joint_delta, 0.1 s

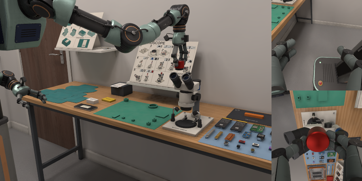R joints 47 39 61 29 -111 -12, 559 -556 321, 3 0 -100, 99 -13 3, 38, tips 0 -27 145, 12 28 146, -12 28 146. L joints -36 16 115 77 -78 -8, 217 90 135, 0 -88 -47, -100 0 0, 91, tips 0 55 146, 12 -54 146, -12 -54 146. Torso joints 838. Base. Camera -616 -974 532, 84 47 -27, 48 -87 -3

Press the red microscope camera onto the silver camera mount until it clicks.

R569520407467516434485t500536483i500471489m500470489 L500500500500500500501t500500500i500500500m500500500 B500500500
